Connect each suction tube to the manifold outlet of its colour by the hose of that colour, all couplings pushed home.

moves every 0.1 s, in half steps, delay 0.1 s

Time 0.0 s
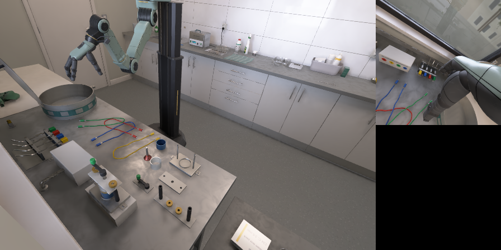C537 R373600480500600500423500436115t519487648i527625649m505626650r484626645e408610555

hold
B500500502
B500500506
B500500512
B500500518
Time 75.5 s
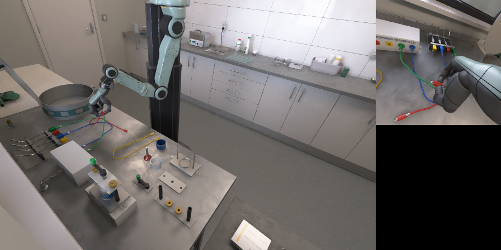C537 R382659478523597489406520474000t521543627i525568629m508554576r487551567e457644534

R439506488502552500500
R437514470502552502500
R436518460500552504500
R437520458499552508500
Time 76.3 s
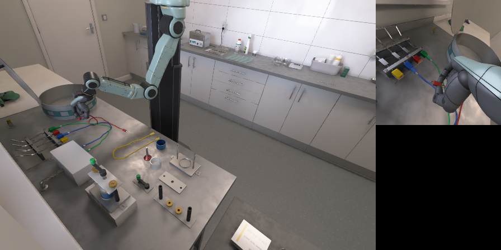C537 R353666465503597474415516551000t522543627i525568629m508554576r487551567e441635517

R424524481499528508500
R432522494500514504500
R451516502
R480506502
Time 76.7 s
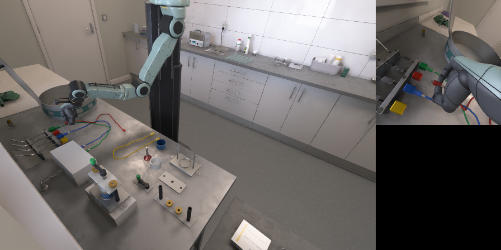C537 R337671462495597475425513565000t523543627i525568629m508554576r487551567e432628511

hold
hold
R500500500500500502500
hold
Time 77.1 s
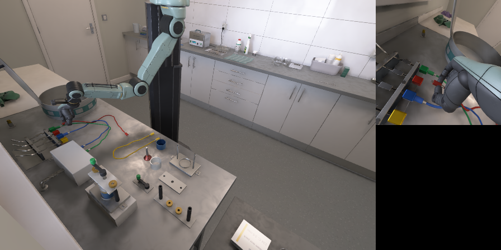C537 R335671462494596474425513565000t523543627i525568629m508554576r487551567e432628511

hold
R499510496504500497500
R497520494509502493500
R495526493511502489500
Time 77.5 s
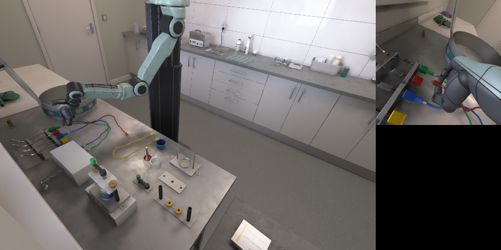C537 R335672462495597475425513565000t523543627i525568629m508554576r487551567e431627511

R495530493514502486500
R493524491514502488500
R493516489511502493500
R495508491
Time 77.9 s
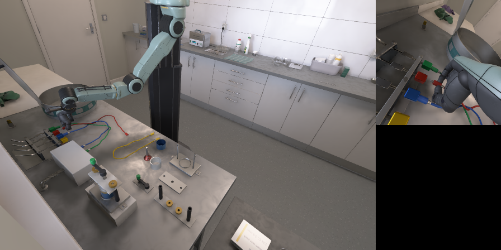C537 R334678460504599485428513568000t523543627i525568629m508554576r487551567e425620505

R497502494t504529482i506473481
R495500493
R493500491
R491500491
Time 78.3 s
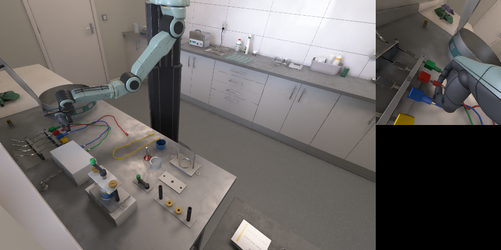C537 R333679459504599487428512569000t522543627i525568629m508554576r487551567e423617502

R493502493
R493502493500498500500
R491502489500496500500
R490502485498494500500
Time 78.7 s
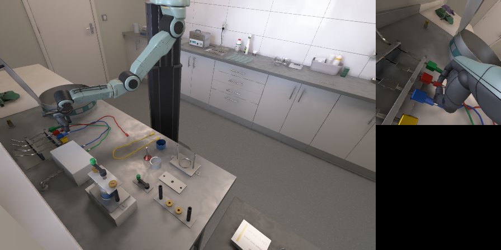C537 R333679458504599488428512569000t520543627i525568629m508554576r487551567e422615501

R490502483498492500500
R487502478
R485502476500492500500
R483500474498490500500
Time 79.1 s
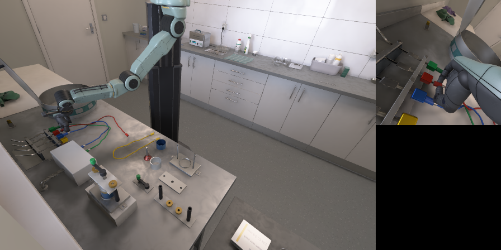C537 R333679458504599487427512567000t519543627i525568629m508554576r487551567e421614501

R482500470498490498500
R481502471500490498500
R490506481
Rt513528483i506473480
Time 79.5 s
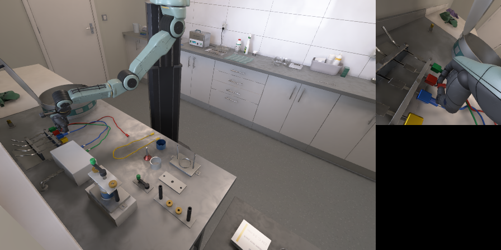C537 R330679454504599487424512564000t513544626i525566629m508554576r487551567e420613500

hold
hold
R497504494500498500500
R497504494
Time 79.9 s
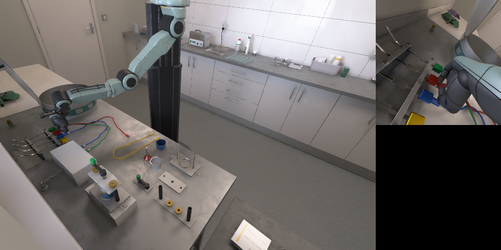C537 R330679453505599487423512563000t511545626i525565630m508554576r487551567e420612499

hold
hold
R500504498
R505504505
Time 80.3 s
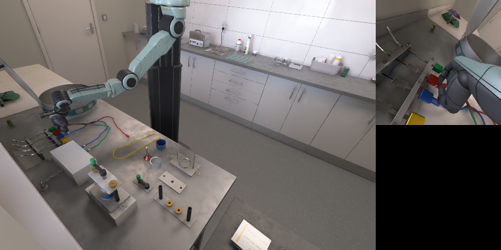C537 R330679453505599487423512563000t511545626i525565630m508554576r487551567e420612499

R510504513
R518504520
R519500523500500500500
R517494524498502502500
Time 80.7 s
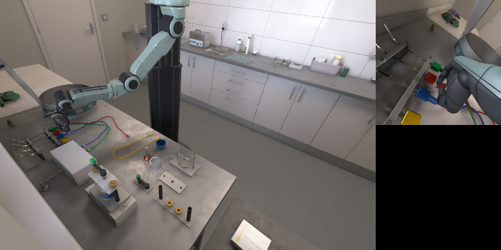C537 R333679456505599487423512563000t512545626i525565630m508554576r487551567e424618503

R513482524491506507500
R510474519485508510500
R506470515483508510500
R503474510485508510500
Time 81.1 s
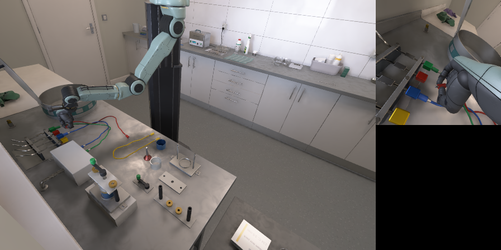C537 R335675461498598478425513565000t512545626i525565630m508554576r487551567e430626510

R501486506
hold
hold
hold
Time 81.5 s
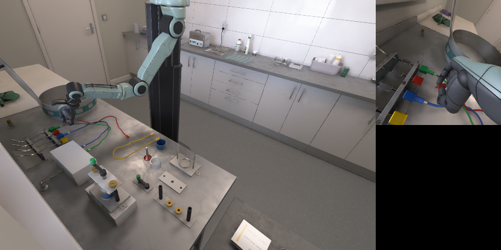C537 R335672462494596473427514566000t512545626i525565630m508554576r487551567e431627511

hold
hold
hold
hold
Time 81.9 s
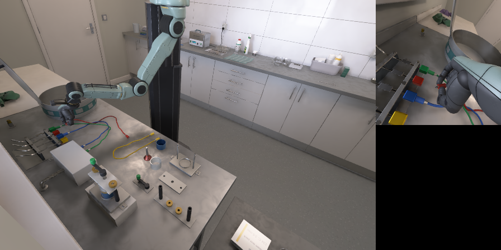C537 R335672462494596473427514566000t512545626i525565630m508554576r487551567e431627511

R504500499
R517500490504502500500
R534500482510504501500
R550498472514506502500
R561500465516506500500
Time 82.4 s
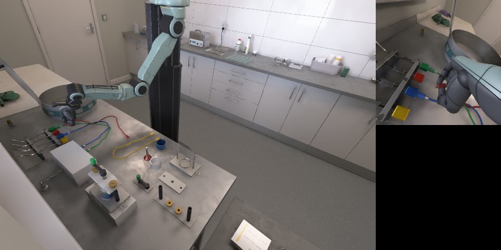C537 R339672460494597477428511568000t512545626i525565630m508554576r487551567e433628509

R563502463516506500500
R561506465516506500500
R552520470512504499500
R543532475506502499500
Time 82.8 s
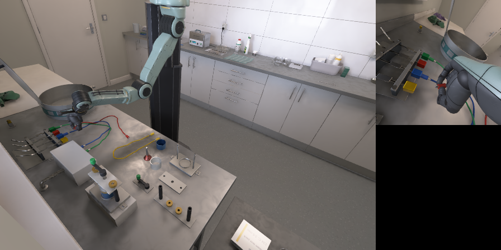C537 R352673453492599489431502572000t511545626i525565630m508554576r487551567e439627503

R536540482
R528542487
R519538492500500500500
R511530495
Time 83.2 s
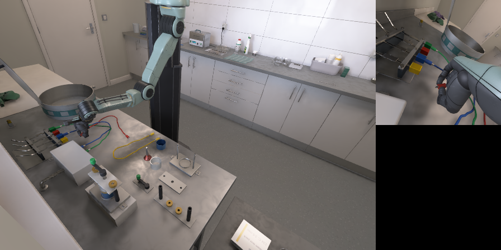C537 R361681448492599492432500573000t511545626i525565630m508554576r487551567e443628501

R504526497
R502522498
R500516500
R500512502
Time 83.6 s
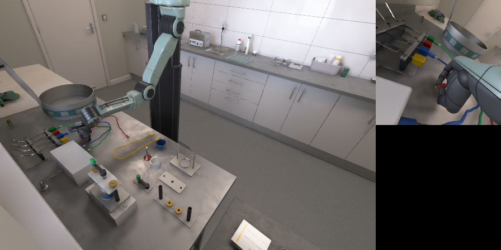C537 R362688448492599492432500573000t511545626i525565630m508554576r487551567e443628501

R500506500
R500502500
hold
hold
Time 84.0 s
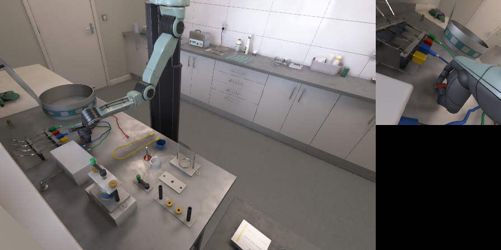C537 R362689448492599492432500573000t511545626i525565630m508554576r487551567e443628501

hold
R502498502t510518491i503483489
Rt502503499i501496499
Rt500499500i499500500
Ri500501500
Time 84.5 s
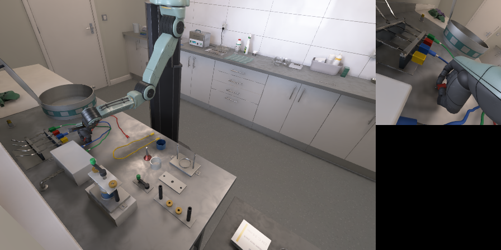C537 R362689448492599492432500573000t510543627i526566631m508554576r487551567e443629501

R500500502500500498500t501500499i500501499
Rt501500499
R500492500t501497499i499503499
R502484500t506492501i498510499m500499506r500498505
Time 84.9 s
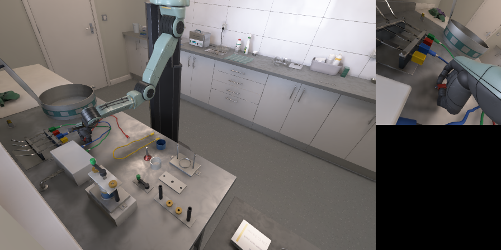C537 R362689448493599493432501573000t510542626i525567630m508554576r487551567e443628501

R502474500502498500500t509489504i498514500m500499507r500497507
R501470504502492500500t509493503i499509501m500500507r500498509
R501470512504476499500t506499501i500502501m500500507r500499507
R502476520506462497500t503502500m500500506r500500505
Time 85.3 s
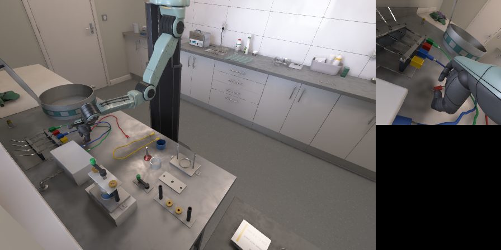C537 R363682449494600494426499567015t521532629i523580630m508553585r487548577e445631503

R503478523509454495500t501502500i500499500m500500504
R503482525509452495500m500500502
R503484525509452495500r500500501
R503484525509452495500m500500501
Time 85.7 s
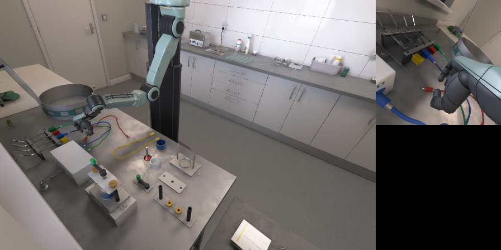C537 R363678454498600498408499540013t522534629i524579630m508552589r487548579e448635510

R502486520506460497500
R502490514504470499500
R501494508502482498500
hold
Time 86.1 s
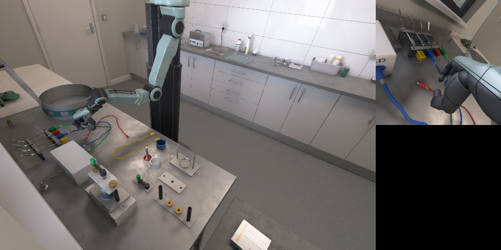C537 R364675459501600503401500512012t522534629i524579630m508552590r487548580e451639518

R500500500
hold
hold
hold
R499510490504500500500
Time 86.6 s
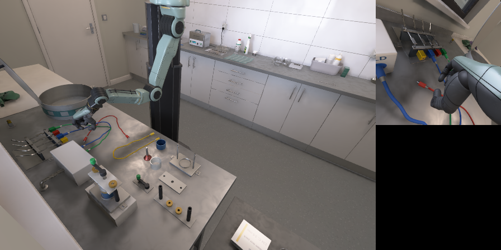C537 R364675459501600503401500512012t522534629i524579630m508552590r487548580e451639518

R496520479506498501500
R497530471508498499500
R498534469510498499500
R497530477508498501500
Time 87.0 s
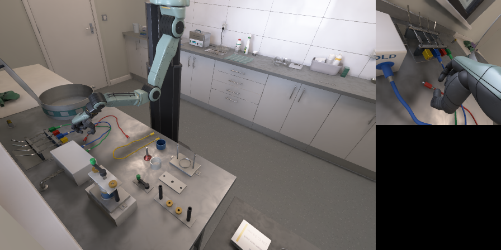C537 R363681453501600510401500511012t522534629i524579630m508552590r487548580e449637513

R499526488504498500500
R500520498
R502516502
R501514504
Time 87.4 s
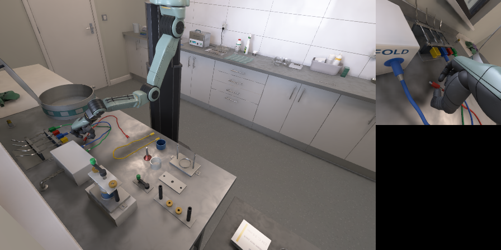C537 R363686452501599511400500510012t522534629i524579630m508552590r487548580e449636512

R500512502
hold
hold
hold
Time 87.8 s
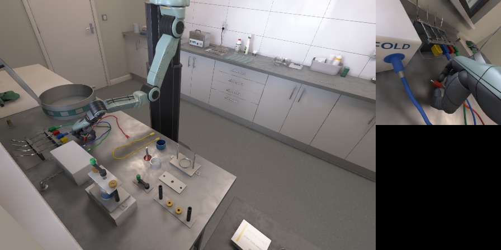C537 R363688452501599511400499510012t522534629i524579630m508552590r487548580e449636512

hold
Rt501501500i500498500
Rt500505500i500495500
hold
Ri500495500
Ri500495500
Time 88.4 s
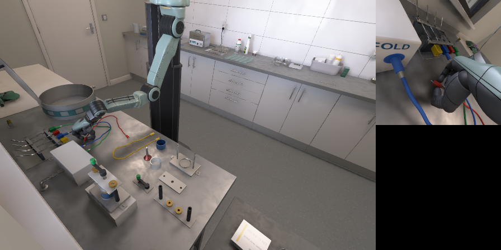C537 R363688452501599511400499510006t522538629i524574630m508552590r487548580e449636512

Rt500501500i500495500
Rt500502500i500495500
Rt501500500i500499500
Rt502510495i502490494m500500498r500500498
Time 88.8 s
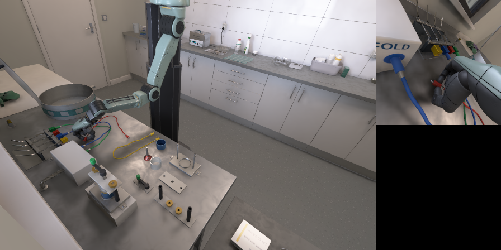C537 R363688452501599511400499510003t522539629i524570631m508552590r487548580e449636512

Rt503522487i505480486m500499496r500500496
Rt504530481i506473480
Ri506475482m500500496r500500496
Rt505529483i506473482m500500496r500500497
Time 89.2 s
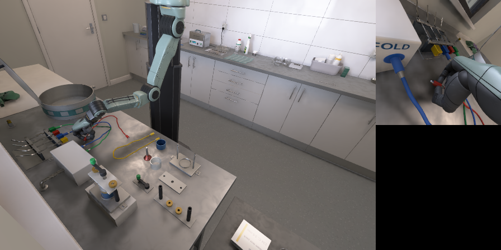C537 R363688452501599511400499510000t522542627i525567629m508552586r487548576e449636512

Rm500500496r500500497
Ri506473481m500500496r500501497
hold
Rt507529482i506473480m500500496r500501497
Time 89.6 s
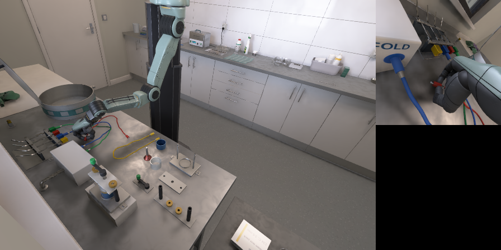C537 R363688452501599511400499510000t520542628i525567630m508552580r487549572e449636512

hold
Rm500501497r500501497
R500494500
R500486500
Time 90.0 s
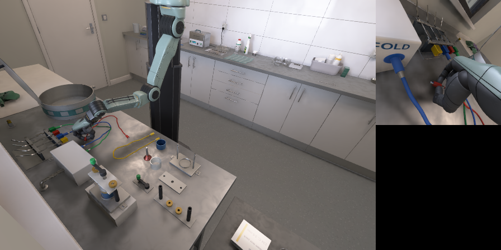C537 R363688452501599511400499510000t520542628i525567630m508553576r487550568e449636512

R498474502498502500500m500501499r500501499
R494462503496508501500
R477442509490520503500
R460428515481532504500
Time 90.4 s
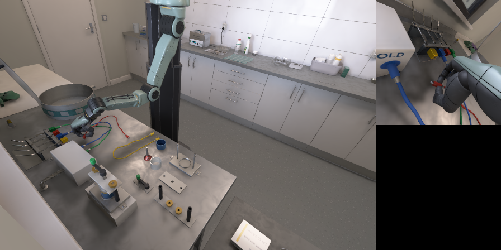C537 R362681453500600508401499515000t520542628i525567630m508554575r487551567e448635512

R445436521478538501500
R435456524474542501500
R430480528472546499500
R428498531474546499500
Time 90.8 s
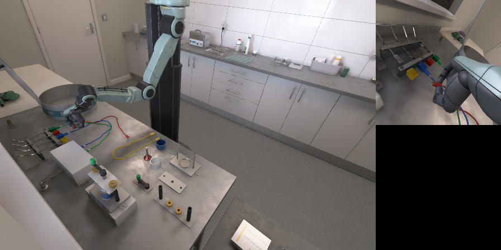C537 R351669456499600492408502540000t521542628i525567630m508554575r487551567e441632510

R434512530478538501500
R449518524482528502500
R472512515490516501500
hold
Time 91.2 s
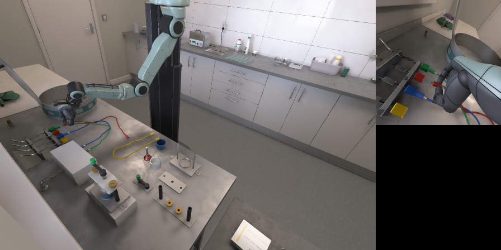C537 R335671462495596474425513565000t521542628i525567630m508554575r487551567e431628511

hold
hold
hold
hold
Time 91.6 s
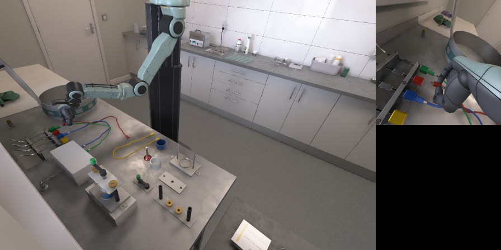C537 R335671462494596474425513565000t521542628i525567630m508554575r487551567e432628511

R498506498507502495500
R497514496513506490500
R495520493518510486500
R493522493520512484500
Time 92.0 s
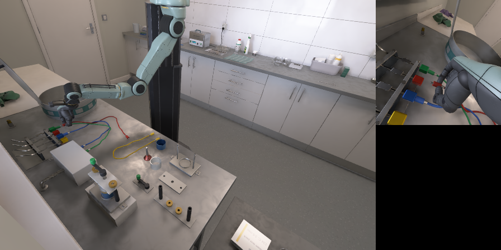C537 R335673462497598479427513567000t521542628i525567630m508554575r487551567e429625509

R493518493518510486500
R493514493515508490500
R493510491513506492500t508529482
R493504491
